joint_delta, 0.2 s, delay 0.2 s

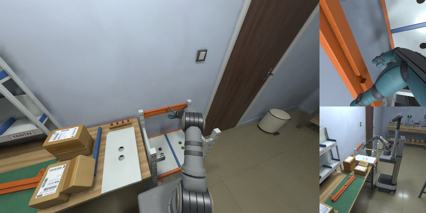R joints 26 54 -6 77 82 42 63, 659 -178 84, 90 43 -2, 1 -6 -100, 81, tips 13 -9 104, 18 87 105, 3 87 106. Torso joints 527. Base. Camera 21 130 711, 73 -25 -63, -33 -94 0

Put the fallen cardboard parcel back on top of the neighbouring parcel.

R537420493576443583325500t500498500i500502500m500502500
